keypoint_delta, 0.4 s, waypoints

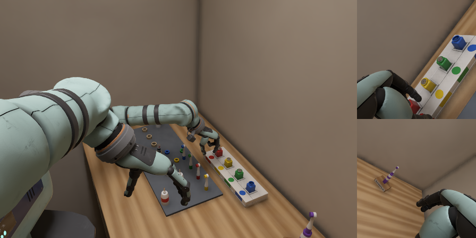R -46 381 350, 0 100 0, 99 0 -10, 81, tips 13 -10 103, 18 89 104, 3 90 105. L 105 680 830, -2 100 0, -96 -2 -28, 15, tips 13 -20 104, 13 -58 106, 6 -37 62. Base. Camera 1586, -1 54 84, 100 2 0

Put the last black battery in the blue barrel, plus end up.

R500500500500500500500500500 L360501575501501491503500510t500500500i500500500m500501500 B500500500
